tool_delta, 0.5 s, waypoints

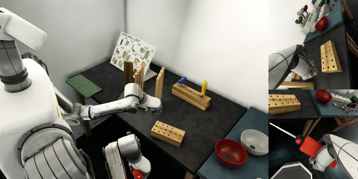R 7 909 540, -38 92 7, 92 39 -7, 0, tips 17 40 129, 23 58 132, 6 49 131, -11 57 130. L 118 839 860, 9 95 31, -100 8 5, 1, tips 16 -37 133, 18 -61 134, 7 -48 80, -10 -44 71. Base. Camera 1736, 0 61 79, 100 0 0

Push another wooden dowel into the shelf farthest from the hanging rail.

R500500499500500500500t494520493i498487495m500500499r500498499 L558455529492530495503t500501501i499495501m500501500r499500500 B500500500
